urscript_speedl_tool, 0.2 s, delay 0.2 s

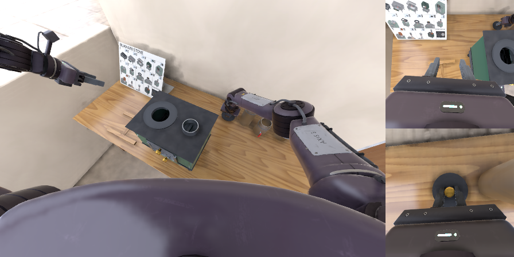R 253 725 537, 19 91 36, 88 0 -47, 23. L -392 355 431, 37 79 49, 81 -1 -59, 50. Base. Camera 754, 0 87 50, 100 0 0

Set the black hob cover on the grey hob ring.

speedl(in_tool([0.033, -0.001, -0.073, -0.01, -0.01, 0.00]), a=5) # right
rq_move(228) # right
speedl(in_tool([0.000, 0.000, 0.000, 0.00, 0.00, 0.00]), a=5) # left
rq_move(139) # left
set_base([0.000, 0.000, 0.00])
